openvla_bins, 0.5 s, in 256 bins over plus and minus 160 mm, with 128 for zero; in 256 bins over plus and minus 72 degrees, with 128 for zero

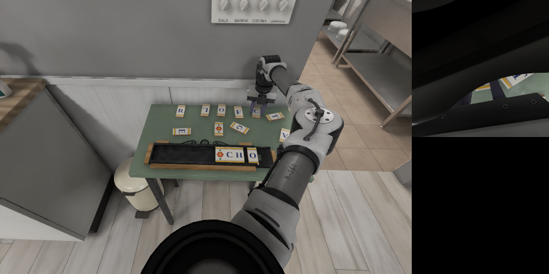R 229 -115 848, 0 64 77, 98 15 -12, 34. Camera 593, 0 -64 -77

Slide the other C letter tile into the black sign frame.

128 120 108 128 128 128 53
